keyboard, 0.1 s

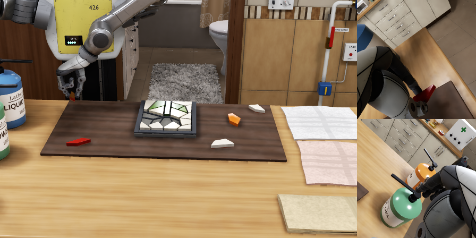R -525 412 1431, 0 100 0, 14 0 -99, 104, tips 9 -10 133, 25 112 135, 7 113 135, -11 113 131. L -349 676 1600, 0 100 0, 100 0 2, 5, tips 16 -35 134, 17 -64 135, 7 -48 74, -11 -44 66. Base. Camera 733, 1 43 90, 100 -1 0

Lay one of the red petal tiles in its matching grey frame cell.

L> d7 r2 s4 q4 x5 middle 0 0 -1 ring 0 -1 -1
